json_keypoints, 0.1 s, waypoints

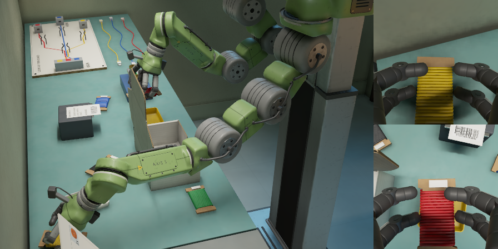R 466 -170 144, 42 1 -91, 14 -99 6, 31, tips 18 -29 134, 18 18 129, -18 32 132, -18 -29 131. L 791 314 31, 61 -20 -77, -31 -95 1, 29, tips 18 28 131, 18 -17 128, -18 -34 134, -18 33 133. Base. Camera 727 1256 891, -25 -82 -52, -96 29 0
{"right": {"points": [414.8, -170.9, 252.2, 462.1, -144.7, 142.1, 469.3, -195.3, 145.0], "thumb": [18.4, -29.5, 133.7], "index": [18.4, 17.7, 128.6], "middle": [-18.4, 32.5, 132.3], "ring": [-18.4, -28.7, 130.5]}, "left": {"points": [717.4, 338.5, 122.9, 782.8, 290.5, 31.1, 798.2, 337.4, 30.8], "thumb": [18.4, 28.3, 131.4], "index": [18.4, -17.1, 128.0], "middle": [-18.4, -34.3, 134.0], "ring": [-18.4, 32.8, 133.0]}, "base": [0.0, 0.0, 0.000]}

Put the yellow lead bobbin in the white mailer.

{"right": {"points": [384.5, -100.7, 253.6, 436.1, -70.9, 146.1, 444.2, -122.8, 148.5], "thumb": [18.4, -30.2, 133.4], "index": [18.4, 17.6, 128.7], "middle": [-18.4, 25.4, 130.2], "ring": [-18.4, -22.7, 128.9]}, "left": {"points": [713.8, 345.2, 144.3, 779.3, 297.3, 52.5, 794.6, 344.1, 52.3], "thumb": [18.4, 28.1, 131.3], "index": [18.4, -16.9, 128.1], "middle": [-18.4, -26.5, 131.9], "ring": [-18.4, 25.5, 130.8]}, "base": [-0.4, 0.1, 0.000]}
